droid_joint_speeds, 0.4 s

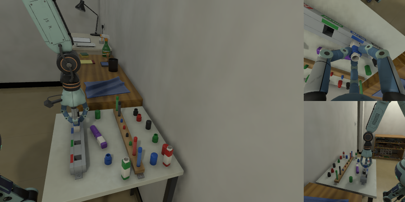R joints -6 21 133 2 19 -87, 339 41 85, 1 3 -100, -1 100 3, 19, tips 0 -14 144, 16 9 146, -17 9 146. Torso joints 290. Base. Camera 375 -611 519, 36 81 -46, 93 -35 11

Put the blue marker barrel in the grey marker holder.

[0.00, 0.08, 0.00, 0.01, -0.07, -0.01, 0.97, 0.000, 0.000, 0.000, 0.000, 0.000, 0.000, 0.000, 0.000, 0.000, 0.000, 0.000, 0.000, 0.000]
